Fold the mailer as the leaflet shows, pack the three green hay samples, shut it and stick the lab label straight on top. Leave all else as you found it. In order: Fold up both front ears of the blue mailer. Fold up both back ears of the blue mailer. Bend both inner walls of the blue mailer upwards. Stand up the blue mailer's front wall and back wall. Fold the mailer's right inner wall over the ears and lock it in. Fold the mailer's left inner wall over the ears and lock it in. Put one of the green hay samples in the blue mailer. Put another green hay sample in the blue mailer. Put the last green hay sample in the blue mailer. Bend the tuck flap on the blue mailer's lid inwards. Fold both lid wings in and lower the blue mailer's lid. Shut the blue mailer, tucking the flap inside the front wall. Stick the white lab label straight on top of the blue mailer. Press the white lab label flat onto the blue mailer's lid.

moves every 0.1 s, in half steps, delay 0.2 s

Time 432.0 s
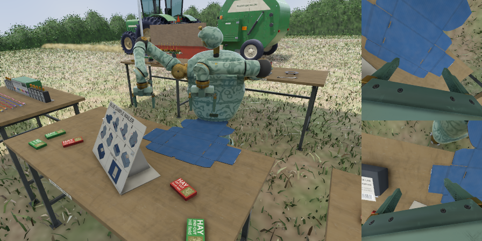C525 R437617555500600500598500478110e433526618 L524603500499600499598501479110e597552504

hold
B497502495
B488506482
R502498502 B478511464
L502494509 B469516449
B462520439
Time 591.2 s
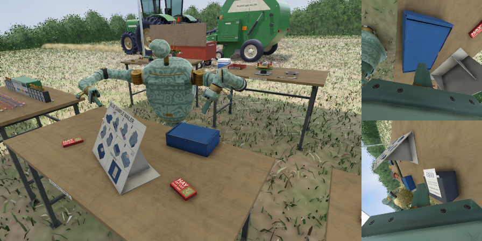C525 R360618571561553441462585537000e340584674 L526610508455588485454462420000e590589571

R486564489463506461500
R490560490463504463500
R501550488464504466500
R510538482467504470500
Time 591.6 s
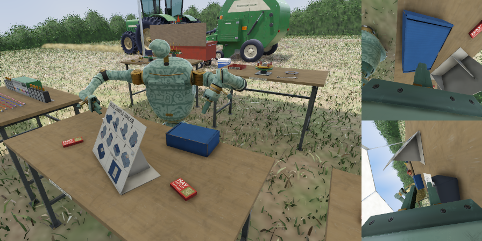C525 R358629569568525431483597519028e339587673 L526610508455588485454462420000e590589571

R520526476479502483500
R526512473
R531500472
R529498471
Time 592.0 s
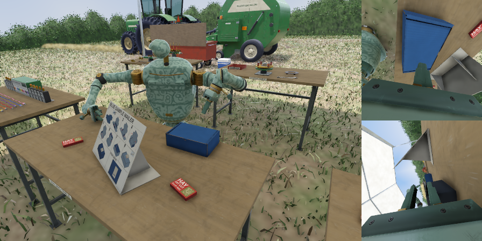C525 R361636564569500428500600500028e336592661 L526610508455588485454463420000e590589571

R518498481
hold
hold
hold
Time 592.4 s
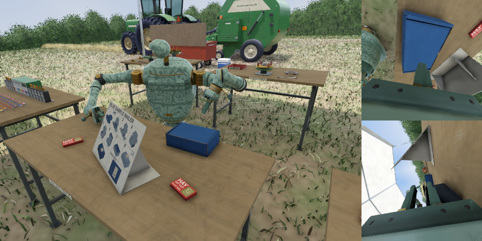C525 R366636559569500428500600500028e335593657 L526610508455588485454463420000e590589571

hold
R500500500500500500472
hold
hold
hold
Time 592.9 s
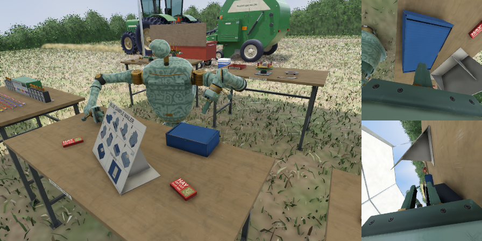C525 R365636559569500428500600500023e335593657 L526610508455588485454462420000e590589571

hold
hold
R499494504
R497486505
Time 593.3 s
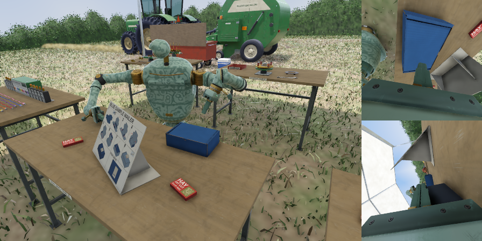C525 R365636559569500428500600500000e335593657 L526609508455588485454462420000e590589571

R497474505
R494464507
R494454507
R497444505
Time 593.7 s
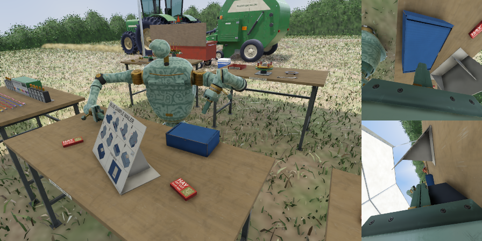C525 R365634560569500428500600500000e336592659 L526610508455588485454462420000e590589571

R495434505
R503432503502500502500
R548458488511496515500
R594488471520494529500
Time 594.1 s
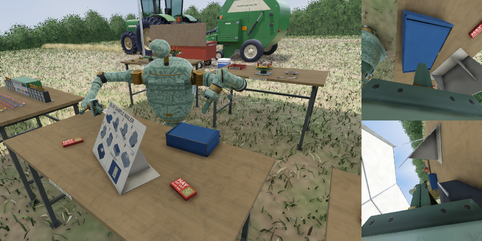C525 R364622561569500428500600500000e337590665 L526610508455588485454462420000e590589571

R617500462518496529500
R619498462512498521500
R619500462511498517500
R617500462510498512500
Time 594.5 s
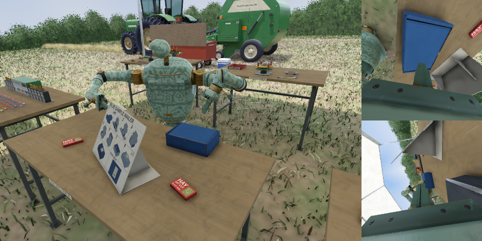C525 R380617556570519431484598511000e336589664 L526610508455588485454463420000e590589571

R606496466506498510500e491498418
R592496471505498507500
R584496473505498507500
R577500474507500508500
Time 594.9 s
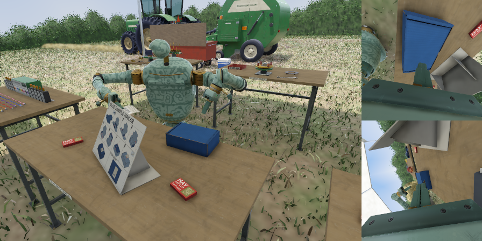C525 R402617549569530434475595517000e335590648 L526610508455588485454463420000e590589571

R571498474505500507500
R571498472503500507500e517504420
R583498458505500505500e530522400
R594496443505500507500e546516381
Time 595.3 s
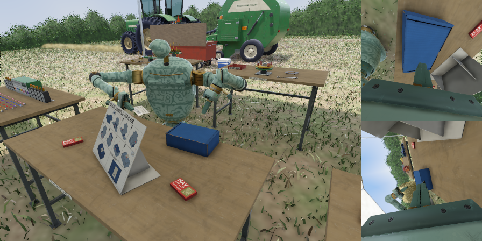C525 R422617542567536436468593520000e337583630 L526610508455588485454463420000e590589571

R602494434505500507500e561506376
R603494432505500507500e575498381
R602496434505500507500e583490391
R603496432504500509500e593486399
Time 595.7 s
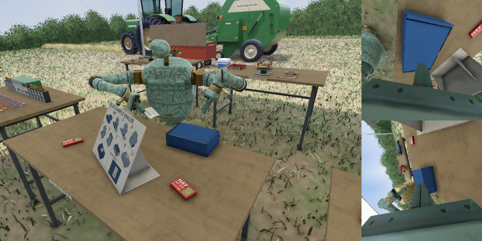C525 R442616531566542438464590523000e346586606 L526610508455588485454463420000e590589571

R603496432504500509500e601482411
R603494432505500507500e607480423
R603496432505500507500e613484432
R603496430505500507500e621482442
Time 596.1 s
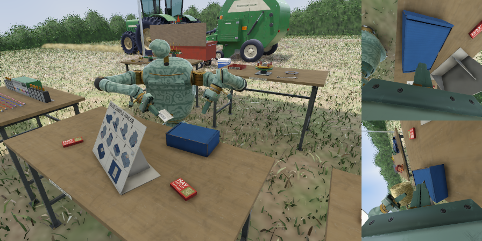C525 R462616518564547440459588525000e366583585 L526610508455588485454463420000e590589571

R603494432503500507500e624484455
R603494432503500507500
R603494430503500507500
R599494431503502507500
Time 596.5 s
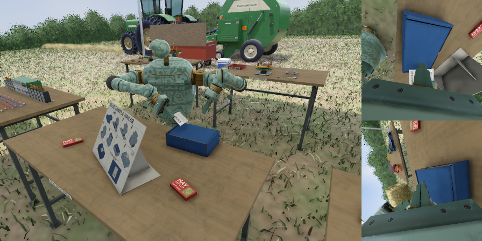C525 R488615502562553443454584528000e392579572 L526610508455588485454463420000e590589571

R563496456
R522496484
R497496495498500500500
hold
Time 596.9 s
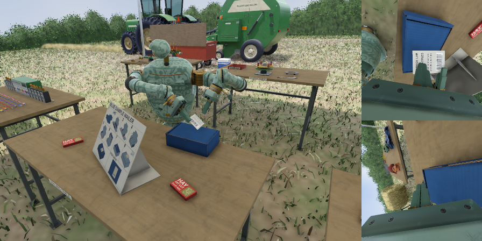C525 R507614491560557444450582530000e420581570 L526610508455588485454463420000e590589571

hold
hold
hold
R496498501
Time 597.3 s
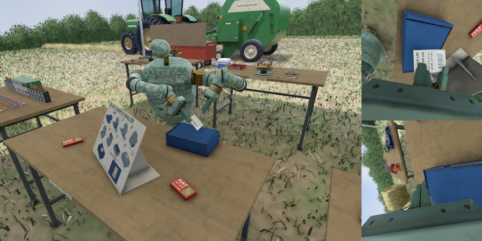C525 R507614490560557444450582529000e421582570 L526610508455588485454462420000e590589571

R496498501
hold
hold
hold
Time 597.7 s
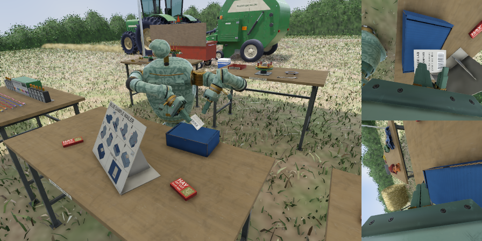C525 R507614489560557444450582530000e420582570 L526610508455588485454462420000e590589571

B499500498
B496501495
B494501493
hold
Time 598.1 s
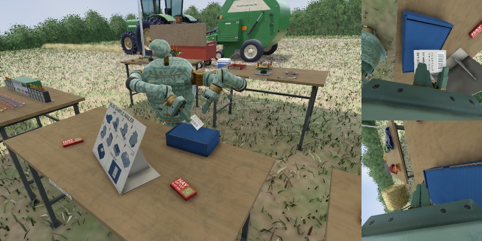C525 R507614489560557444451582530000e420582570 L526610508455588485454463420000e590589571

hold
hold
hold
hold
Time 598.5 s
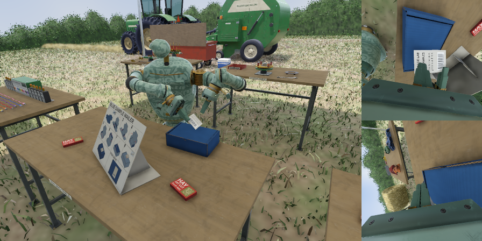C525 R505614491559557443451582530000e420582572 L525609509454588486453462420000e589589571

R500496502
hold
hold
hold
R500532502 L496516499
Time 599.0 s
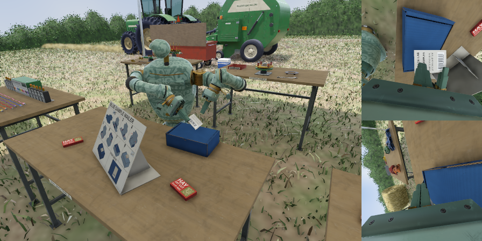C525 R505614491559557443451582530000e420582572 L525610509454588486453462420000e589589571

R500564502 L495532495
R502566500 L493540492
R502550500 L493540492
R500538502 L493540494
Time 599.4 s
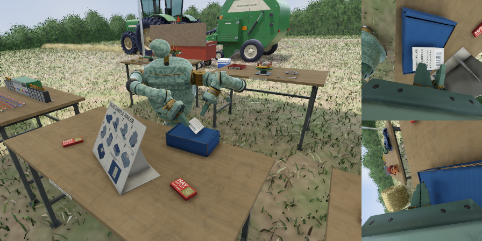C525 R505623491559557443451582530000e420585572 L524614508455588486452463420000e589591571

R500530502 L493536494
R500518502 L495522497500502500500
hold
hold
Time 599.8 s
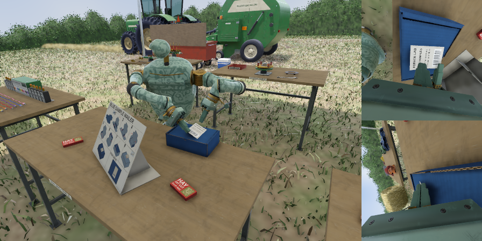C525 R505630491559557443451582530000e420591572 L523622506454588486453463420000e589594570

hold
hold
hold
hold
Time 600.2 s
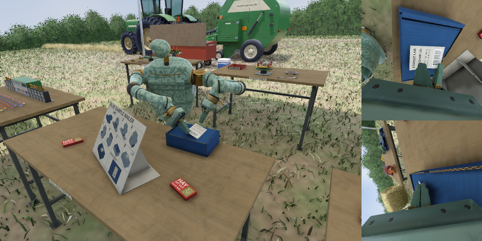C525 R505631491559557443451582530000e420591572 L522623506454588486452463421000e589594570

hold
R502498500
hold
hold
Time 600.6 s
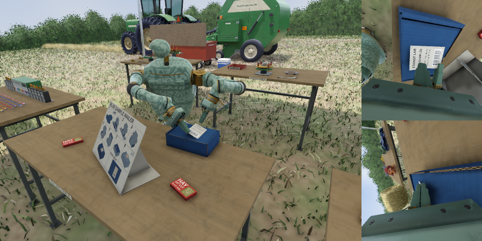C525 R505631491559557443451582530000e420591572 L522623506454588486452463421000e589594570

hold
R500500502 L500520500
R500502502 L502542500
L502542502
R500502500 L502530502
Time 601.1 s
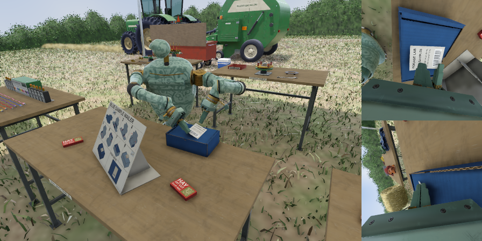C525 R505631491559557443451582530000e420591572 L522624506454588486452463421000e589595570

L500522502
L500518500
L500512500
hold
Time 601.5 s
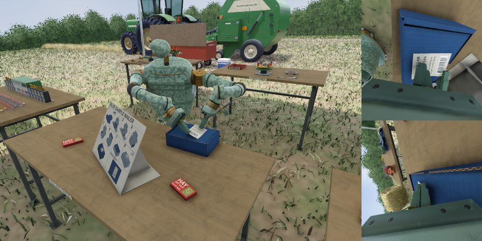C525 R505632491559557443451582530000e421592572 L523632506454588486452463421000e589598572

hold
L500502502
R500498502500500498513 L500504502
hold
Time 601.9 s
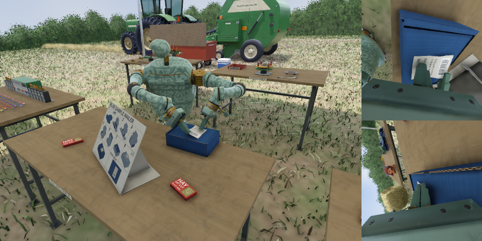C525 R505632491559557443451582530000e421592572 L523633506454588486452462421000e589598572

hold
hold
R498500500
R489498494
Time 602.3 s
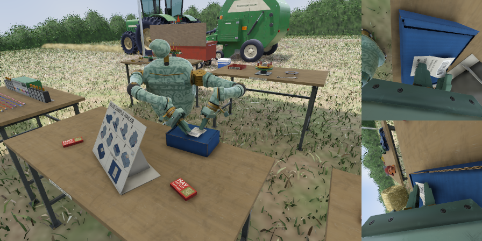C525 R505631491560556443452582530013e420592572 L523633506454588486452462421000e589598572

R479494485
R475494484
R474492486
R469480503
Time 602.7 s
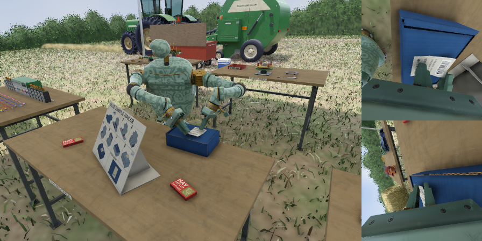C525 R503631489560556443452582530013e419592572 L523633506454588486452462421000e589598572

R464466523500500500508
R463458537
R466456546500500502516
R466454552
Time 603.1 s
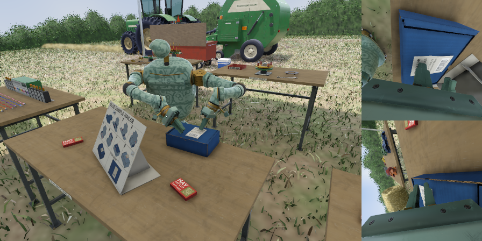C525 R496627490560556443452582530015e412589571 L523633506454588486452462421000e589598572

R468454554500500500509
R469454557
R472456553e451460518
R483472533e473468513
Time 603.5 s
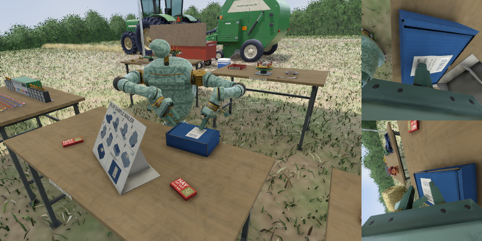C525 R489618500559556442451582530040e398580573 L523633506454588486452462421000e589598572

R495490513e491490504
hold
hold
R493492531500500500524 L500490502
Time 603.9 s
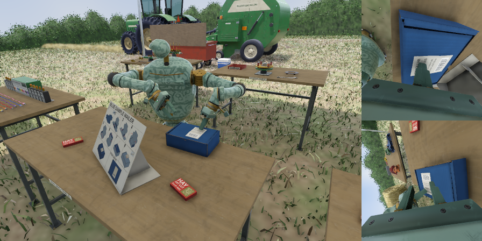C525 R485611507559556442451582530040e391575576 L523633506454588486452462421000e589598572

R487486563500500500540 L498480500501500496511
R483482578500498500539e457480521 L488482487506498483500
R483482578500498500532e460478522 L479496475512496466511
R482486576e462480523 L473506465515494458500
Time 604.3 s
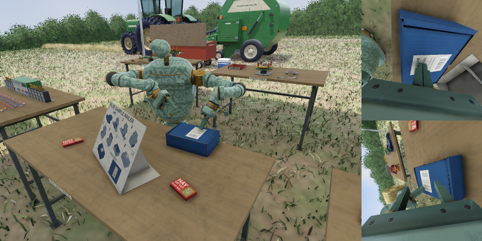C525 R484610513559556442451582530078e387574578 L523632506455588486452463421011e589597571

R485486570e469484520 L473506465516494456510
R492490547e481492512 L474502468514494454500
Re493498505 L478502469511496457500
L486516479508496473500
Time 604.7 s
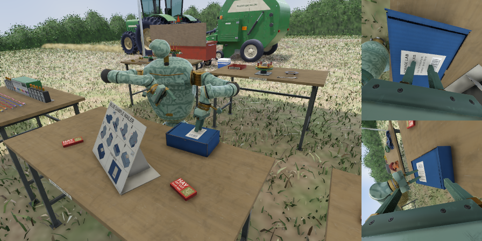C525 R480607527559556443451582530110e378570582 L518632500477597494448482417031e573591557

L495528493
L502522502
hold
hold
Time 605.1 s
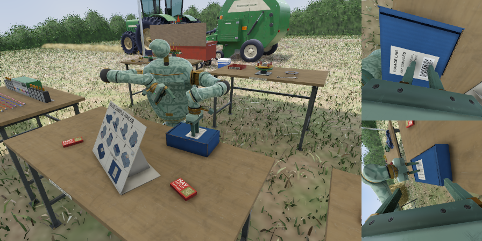C525 R479607530560556443451582530110e378569583 L514635495501600502449502414032e559587550

hold
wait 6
L502510502502500498500
L502506502507500497500
L500492500504500499500
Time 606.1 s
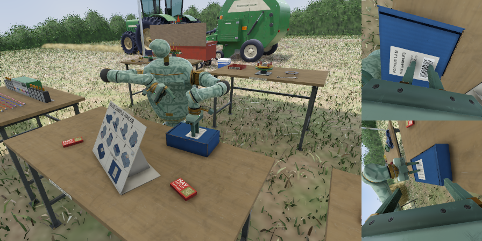C525 R479607531560556443451582530110e378569583 L514635495501600501449502414031e559587550

L500480502500500500519
L497478516
L493488531498500502538
L490496535
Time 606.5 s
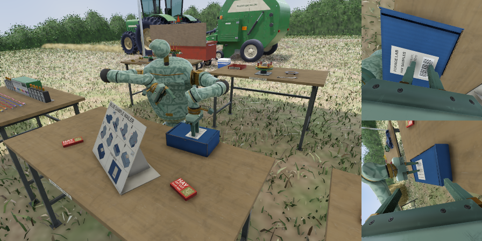C525 R479607530560557443451582530110e378570583 L514633495502600504449504414032e558585550

L491502531
L494516519
L498530510
L500522502
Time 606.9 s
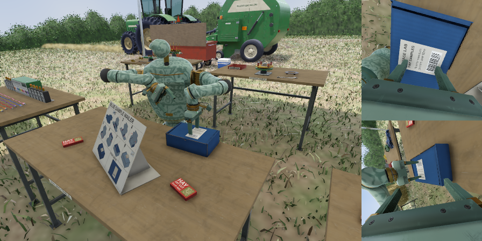C525 R479607531560556443451582530110e378569583 L513632501502600502449503414070e562586551

L500508502
L500494502
L504480499
L519478490
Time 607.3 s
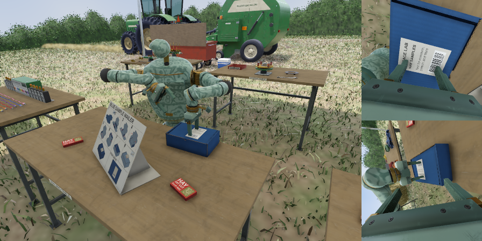C525 R479607531560556443451582530110e378569583 L512635502501600502449502414069e563588552

L535486481
L544498475
L542502474
L526516485
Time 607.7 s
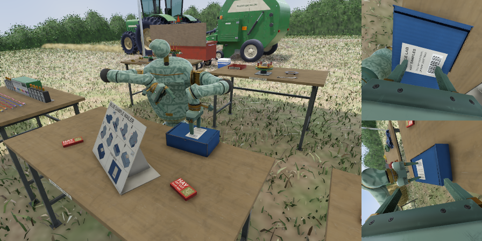C525 R479607531560556443451582530110e378569583 L516632500501600503449503414070e563585552

L509528496
L500522500
L500510502
hold
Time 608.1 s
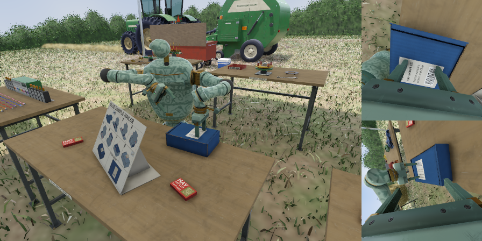C525 R479607531560556443451582530110e378569583 L522635496501600503449503414069e565587553

hold
hold
L500488502
L502462502502500498504
L510430502
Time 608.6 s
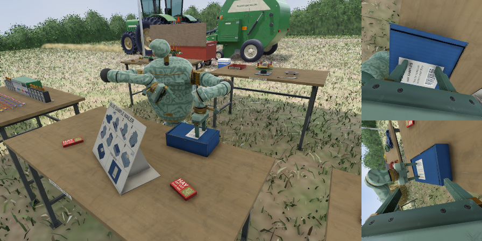C525 R479607531560556443451582530110e378570583 L522635496501600502449503414070e565587553

L525412507500500500512
R502498502 L554424514
L580444519500500500513
L591454522
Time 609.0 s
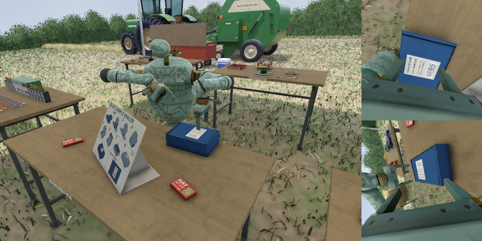C525 R479607531560556443451582530110e378569583 L526620497501600503449503414085e565579553

L593456524500500500512
L593456524
L585460522
L552476513
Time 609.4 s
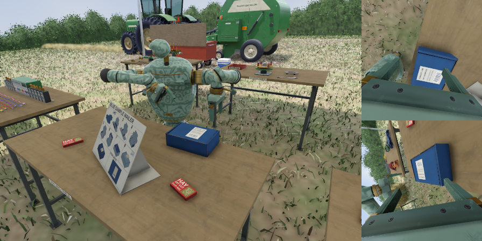C525 R480607531560556443451582530110e378569583 L545611502501600502449503414110e577574561

L518490504
L500498500
hold
hold
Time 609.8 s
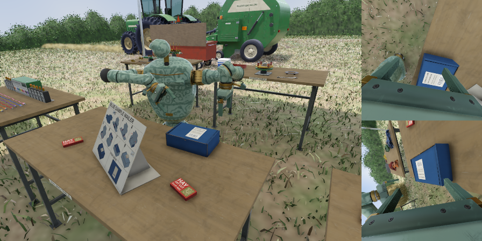C525 R480607531560556443451582530110e378569583 L554606504501600502449503414110e582571567

hold
hold
hold
hold
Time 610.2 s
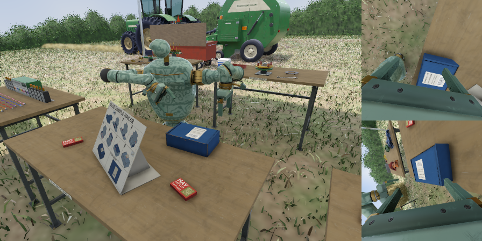C525 R480607531560556443451582530110e378569583 L554606504501600503449503414110e582571567

hold
hold
hold
hold
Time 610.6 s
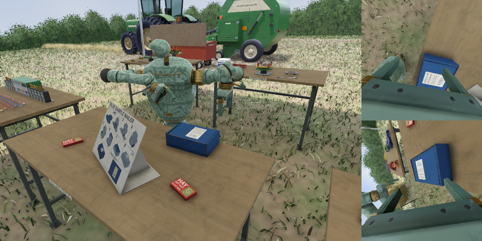C525 R480607531560556443451582530110e378569583 L554606504501600503449503414110e582571566

hold
hold
hold
hold
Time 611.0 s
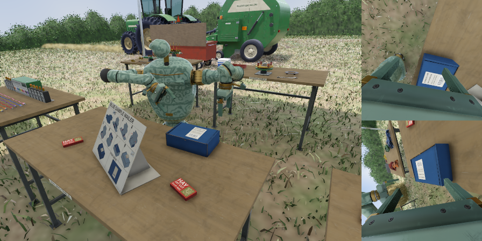C525 R480607531560556443451582530110e378569583 L554606504501600503449503414110e582571566

done
